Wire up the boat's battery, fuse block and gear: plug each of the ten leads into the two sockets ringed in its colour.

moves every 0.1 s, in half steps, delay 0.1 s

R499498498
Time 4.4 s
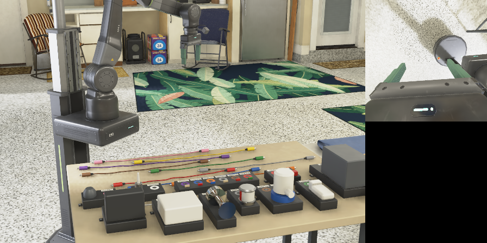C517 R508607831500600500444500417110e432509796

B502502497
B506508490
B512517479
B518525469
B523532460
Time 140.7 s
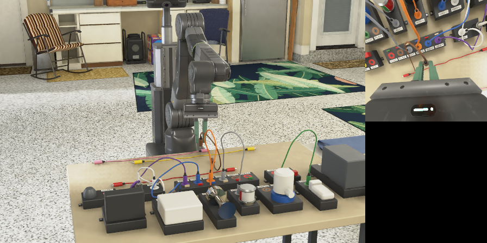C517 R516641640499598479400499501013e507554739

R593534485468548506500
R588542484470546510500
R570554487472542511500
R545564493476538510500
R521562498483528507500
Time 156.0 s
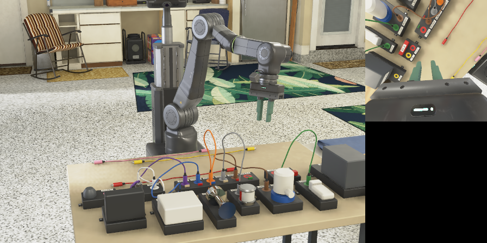C517 R568628664494599491421501562024e524556745

R494514605536528466500
R496532603534528465500
R494550595533528463500
R496562588532528461500
R498570581528528461500
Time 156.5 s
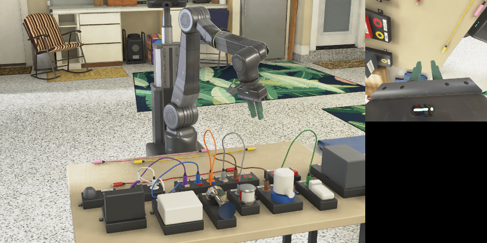C517 R567636692528594520440501580024e510550757

R496572577525528460500
R497572574522528459500
R498572570521526460500
R496570562518522463500
R496566551513520467500
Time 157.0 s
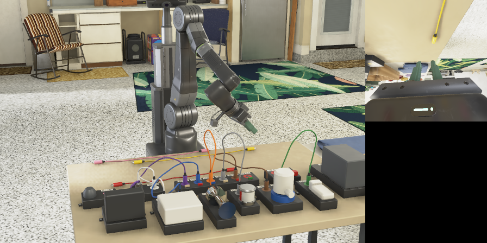C517 R567656712567570527462500593024e504549760

R499558535508514477500
R499546520504508488500
R499526509
R499508503
hold
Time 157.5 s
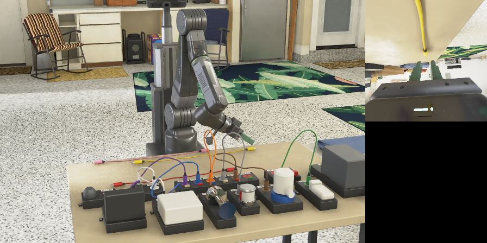C517 R567668719578558523471501596024e508551749

hold
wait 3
R500500500
R500500500501500497500
hold
R500500500500500500500
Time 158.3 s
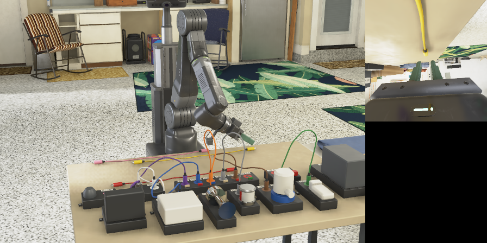C517 R567668719579557524471500596024e508552748

R501500502
R501502502
R501518502
R501532502501502502500
R501532502
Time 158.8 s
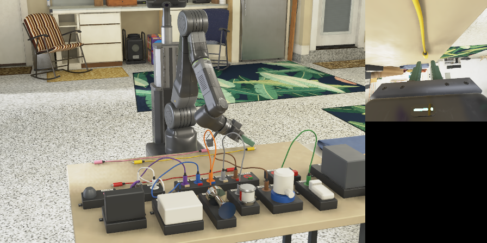C517 R567671719579557523471500596024e509552746

R498524501
R498512501
hold
hold
R498500501498500501476
hold
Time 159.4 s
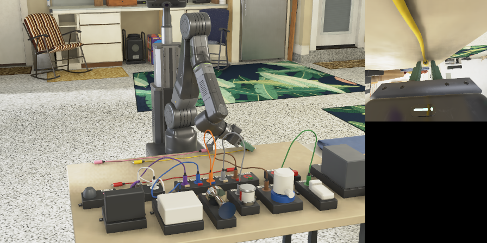C517 R567675719578558523472500596024e511554741

hold
R501498502
hold
hold
hold
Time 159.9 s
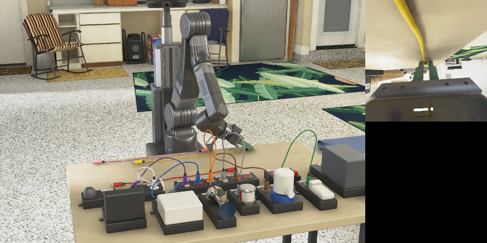C517 R567675719578558523472500596013e511554741

hold
R502476499499498503500
R507452497498496507500
R529448491493492520500
R553456481490490534500
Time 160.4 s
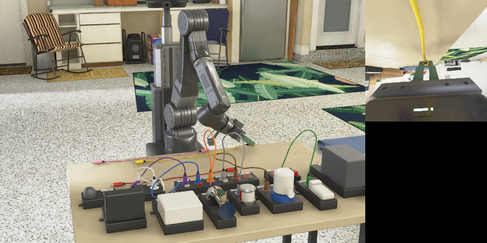C517 R568669718575562524470500595013e509552748

R574468469486488542500
R583478459483486543500
R583486448479486545500
R576488437477486546500
R569490430477484546500
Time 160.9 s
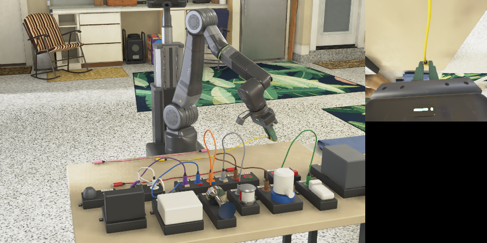C517 R591661706536592518456500590013e522553754

R562492424475484544500
R559494421474484543500
R557492417472484543500
R556494413470484544500
R554494414469484542500
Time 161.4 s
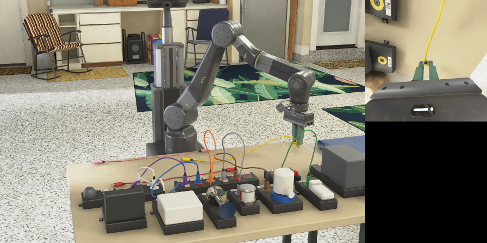C517 R607659686498600498444500583013e543563745

R552496415467484541500
R550496414467484541500
R548500421469484536500
R541506430471486531500
R528518450478490521500
